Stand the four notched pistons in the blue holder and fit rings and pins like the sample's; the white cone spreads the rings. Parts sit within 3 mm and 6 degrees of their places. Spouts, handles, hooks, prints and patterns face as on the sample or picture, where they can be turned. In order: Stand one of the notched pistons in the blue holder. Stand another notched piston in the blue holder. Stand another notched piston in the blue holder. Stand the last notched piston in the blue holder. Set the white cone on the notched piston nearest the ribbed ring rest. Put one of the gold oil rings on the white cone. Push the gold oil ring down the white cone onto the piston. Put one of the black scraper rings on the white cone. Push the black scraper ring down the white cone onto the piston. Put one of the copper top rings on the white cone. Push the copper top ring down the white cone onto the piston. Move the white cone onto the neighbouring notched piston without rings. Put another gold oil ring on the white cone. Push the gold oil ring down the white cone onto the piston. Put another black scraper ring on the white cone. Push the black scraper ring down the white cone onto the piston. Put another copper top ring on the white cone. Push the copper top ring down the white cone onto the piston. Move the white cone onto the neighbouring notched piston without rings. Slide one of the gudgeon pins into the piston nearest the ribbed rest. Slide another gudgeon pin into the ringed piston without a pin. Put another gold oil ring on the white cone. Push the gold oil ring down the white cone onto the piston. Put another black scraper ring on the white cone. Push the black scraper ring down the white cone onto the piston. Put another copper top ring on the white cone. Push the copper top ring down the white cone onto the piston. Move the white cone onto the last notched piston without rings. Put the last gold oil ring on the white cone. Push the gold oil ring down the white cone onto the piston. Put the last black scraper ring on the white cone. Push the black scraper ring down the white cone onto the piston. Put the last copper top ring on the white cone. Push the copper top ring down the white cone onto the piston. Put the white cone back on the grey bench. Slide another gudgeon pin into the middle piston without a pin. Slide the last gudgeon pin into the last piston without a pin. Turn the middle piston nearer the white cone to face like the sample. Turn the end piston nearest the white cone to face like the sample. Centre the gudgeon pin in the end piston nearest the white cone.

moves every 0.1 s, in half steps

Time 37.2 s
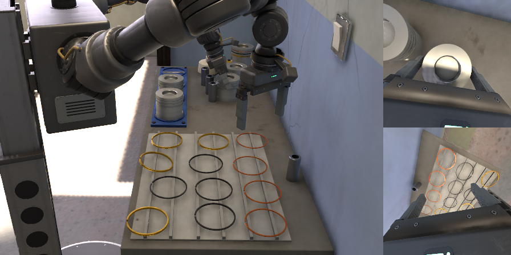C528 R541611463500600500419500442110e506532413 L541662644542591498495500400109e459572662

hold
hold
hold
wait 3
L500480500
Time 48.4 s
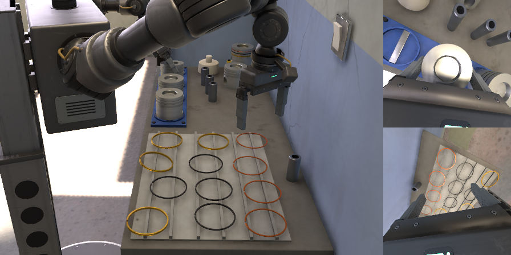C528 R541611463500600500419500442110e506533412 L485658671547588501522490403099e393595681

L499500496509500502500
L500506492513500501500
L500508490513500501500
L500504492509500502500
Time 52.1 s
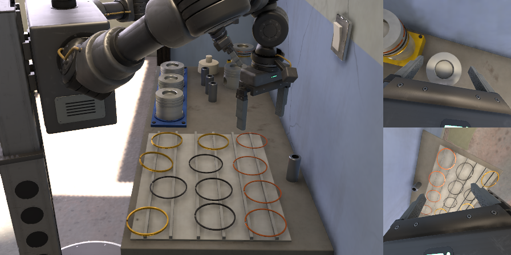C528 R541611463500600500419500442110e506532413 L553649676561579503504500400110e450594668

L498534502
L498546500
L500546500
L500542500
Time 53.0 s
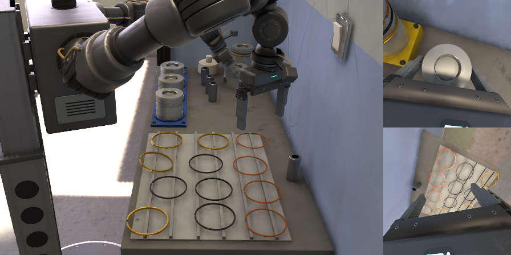C528 R541611463500600500419500442110e506532413 L553662676561579503504500400110e450601667

hold
hold
hold
hold
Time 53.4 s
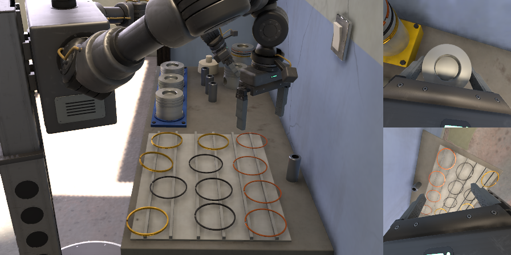C528 R541611463500600500419500442110e506532413 L553662676561579503504500400098e450601667

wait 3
L498478500
L498454500
L491420504500502498500
L475400508498506498500
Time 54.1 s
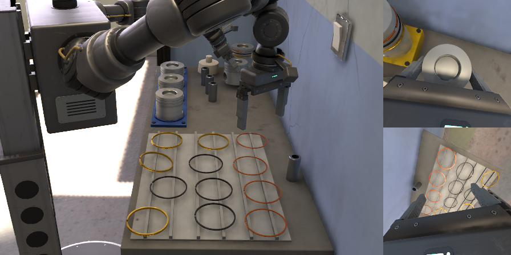C528 R541611463500600500419500442110e506532413 L553654677561579502504500400098e449597669

L453400518498508498500
L433418529498510498500
L414448539496512499500
L405470545494514501500
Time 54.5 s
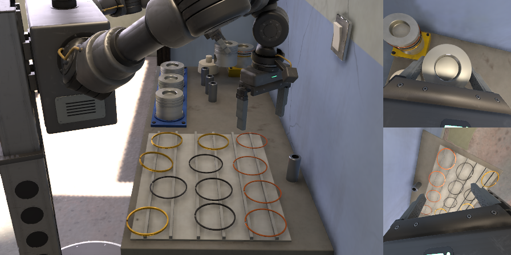C528 R541611463500600500419500442110e506532413 L542638681561579497498498400098e437589675

L398488547496514501500
L397492545496512499500
L395496545496512501500
L397496545496514501500
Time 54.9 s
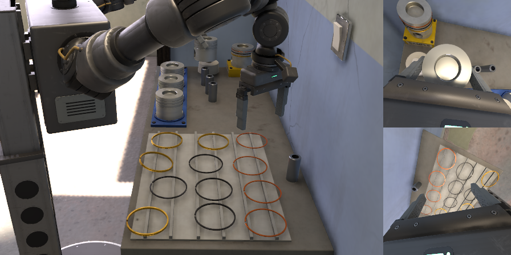C528 R541611463500600500419500442110e506532413 L518636691560579488487494401098e419588681

L397496545496514501500
L397500545496512499500
L399514545496512499500
L409532540496512501500
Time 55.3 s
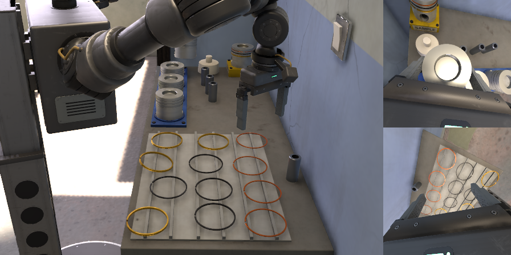C528 R541611463500600500419500442110e506532413 L497638701559578480478491403098e404587682

L429558532496510501500
L455572520498508500500
L477566509
L492542502
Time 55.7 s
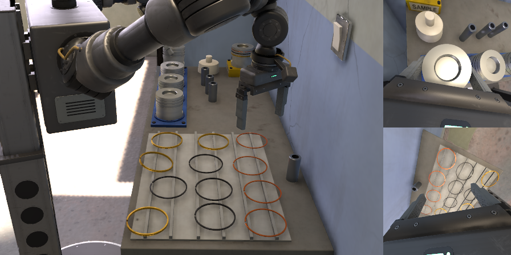C528 R541611463500600500419500442110e506532413 L486652706557578474472489405098e399590682

L496520499
hold
hold
hold
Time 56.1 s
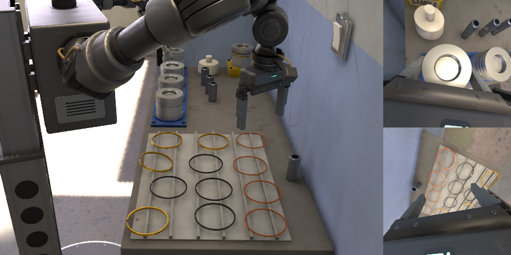C528 R541611463500600500419500442110e506532413 L486655706557578475472490405098e399591682

L500496498500502500500
hold
L500498498
L500506498
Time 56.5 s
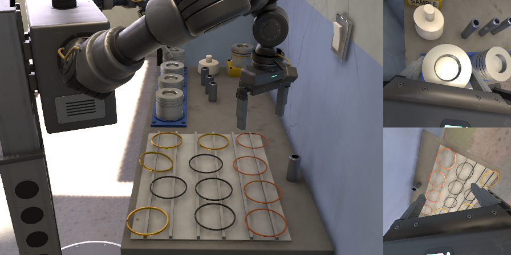C528 R541611463500600500419500442110e506532413 L486655705556579474471490405098e400591682

L502508498
L502504502
L501498504
L501496504502500498500
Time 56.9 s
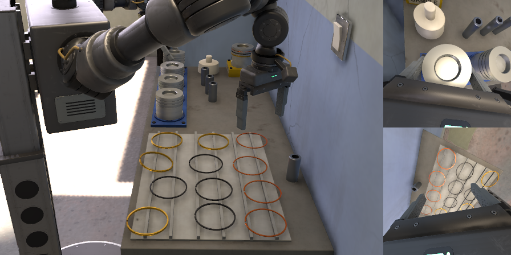C528 R541611463500600500419500442110e506532413 L486657706556579474471489405098e401592682

L500498500507500496500
L497504495513500495500
L496506493513500495500
L496506493509500496500
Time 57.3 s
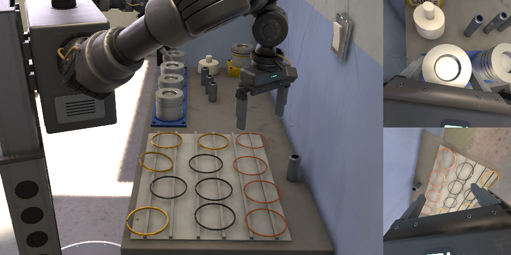C528 R541611463500600500419500442110e506532413 L486658705558579480471497404098e396592682

L497502495506500499500
hold
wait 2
L500502498500500500511
hold
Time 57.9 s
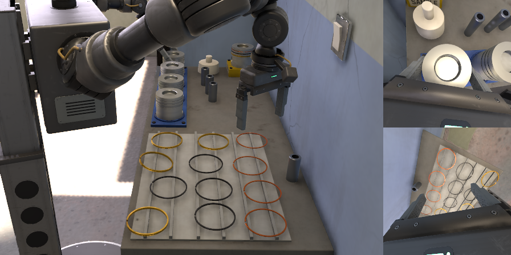C528 R541611463500600500419500442110e506532413 L486659705559579482471500404098e394592682

hold
hold
L500498500
L500478500
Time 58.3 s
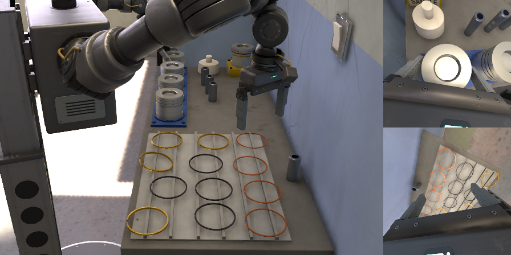C528 R541611463500600500419500442110e506532413 L486659704559579482471500404109e394592682

L504456501500496500500
L515434503500488500500
L530422506498480500460
L543430509498472502460
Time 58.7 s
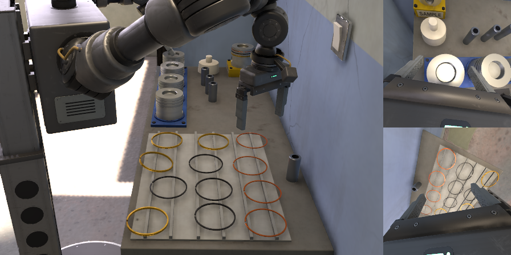C528 R541611463500600500419500442110e506532413 L489647705560579487479500402109e394589682

L549450510500466502460
L552472511500462502465
L552482511500462502500
L550490512500462502500
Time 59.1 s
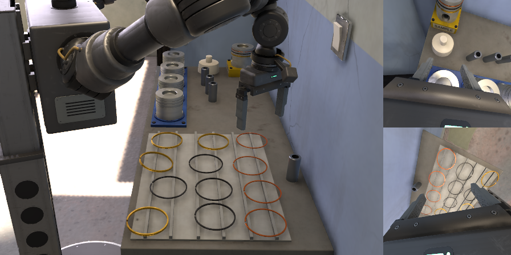C528 R541611463500600500419500442110e506532413 L499639708560580503505499400061e402588682

L549494510500462502500
L549498510500462502500
L549500510500462502500
L548502512500462502500
